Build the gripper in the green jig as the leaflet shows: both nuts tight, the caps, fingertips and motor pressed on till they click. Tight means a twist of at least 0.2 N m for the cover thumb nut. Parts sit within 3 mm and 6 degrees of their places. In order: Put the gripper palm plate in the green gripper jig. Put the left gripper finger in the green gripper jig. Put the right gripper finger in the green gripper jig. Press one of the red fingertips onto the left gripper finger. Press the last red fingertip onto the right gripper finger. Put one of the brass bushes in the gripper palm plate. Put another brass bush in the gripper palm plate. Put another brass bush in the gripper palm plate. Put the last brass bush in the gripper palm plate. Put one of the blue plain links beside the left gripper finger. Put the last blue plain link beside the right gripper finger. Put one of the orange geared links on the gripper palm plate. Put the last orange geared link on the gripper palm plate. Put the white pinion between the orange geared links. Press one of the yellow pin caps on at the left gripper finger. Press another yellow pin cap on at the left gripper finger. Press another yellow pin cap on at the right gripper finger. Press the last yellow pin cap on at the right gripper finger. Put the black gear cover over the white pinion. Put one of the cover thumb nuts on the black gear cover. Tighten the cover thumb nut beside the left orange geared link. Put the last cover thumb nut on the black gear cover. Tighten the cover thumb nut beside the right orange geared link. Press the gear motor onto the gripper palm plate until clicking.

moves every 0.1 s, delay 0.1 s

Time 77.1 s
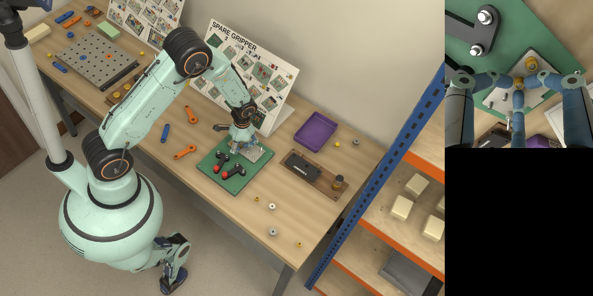C555 R522817473501600501550499586020t500481633i515509633m485508633e480680452

R512487454m499501500
R516494443
R517498440
R517500439
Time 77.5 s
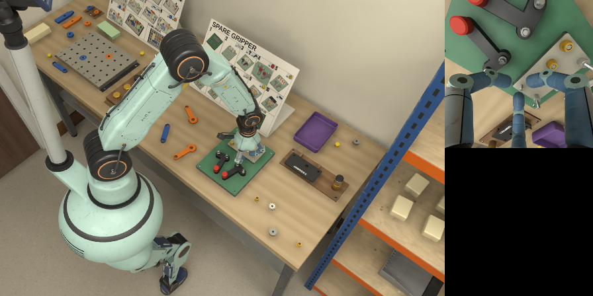C555 R526811456501600501550499586024t500480633i517510633m482510633e480675442

R516502438
R515507442
R514513449
R509519469
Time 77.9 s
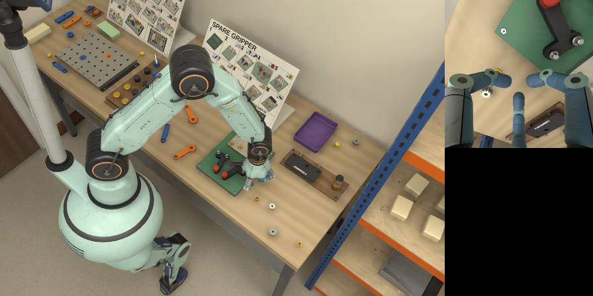C555 R534812429501600501550499586025t500480633i517510633m482510633e486676428

R504522487499500500500
R501515498
hold
hold
